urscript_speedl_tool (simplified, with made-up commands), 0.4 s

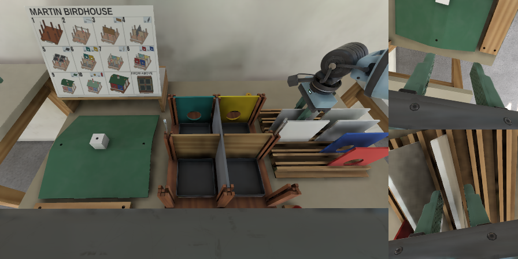R 370 446 370, 0 100 0, -1 0 100, 30. L -410 214 245, -1 100 -1, 2 -1 -100, 50. Base. Head 0 56. Camera 1318, 0 82 57, 100 0 0

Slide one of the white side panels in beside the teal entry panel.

right: speedl(in_tool([-0.001, 0.000, 0.001, -0.02, 0.00, 0.00]), a=5)
right: rq_move(254)
left: speedl(in_tool([0.000, 0.000, 0.000, 0.00, 0.00, 0.00]), a=5)
left: rq_move(139)
set_base([0.000, 0.000, 0.000])
set_head([0.00, 0.00])
